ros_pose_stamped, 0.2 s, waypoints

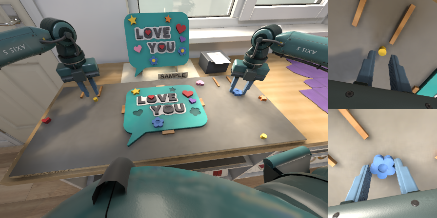R 430 -446 33, 0 0 -100, -57 -82 0, 39. L 554 137 61, 0 0 -100, 8 -100 0, 23. Base. Head -16 48. Camera 105 -22 391, 64 -19 -74, -28 -96 0
right_pose: {position: {x: 0.4298, y: -0.4460, z: 0.0332}, orientation: {x: 0.955, y: -0.296, z: -0.002, w: 0.002}}
right_gripper: {position: 0.0394}
left_pose: {position: {x: 0.5542, y: 0.1371, z: 0.0612}, orientation: {x: 0.999, y: 0.041, z: 0.000, w: 0.002}}
left_gripper: {position: 0.0231}
base: {forward: 0.0000, left: 0.0000, turn_left: 0.000}
head: {pan: -0.286, tilt: 0.836}

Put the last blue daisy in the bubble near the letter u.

right_pose: {position: {x: 0.4300, y: -0.4460, z: 0.0337}, orientation: {x: 0.955, y: -0.296, z: -0.001, w: 0.002}}
right_gripper: {position: 0.0325}
left_pose: {position: {x: 0.5544, y: 0.1370, z: 0.0611}, orientation: {x: 0.999, y: 0.041, z: 0.000, w: 0.002}}
base: {forward: -0.0001, left: 0.0000, turn_left: 0.000}
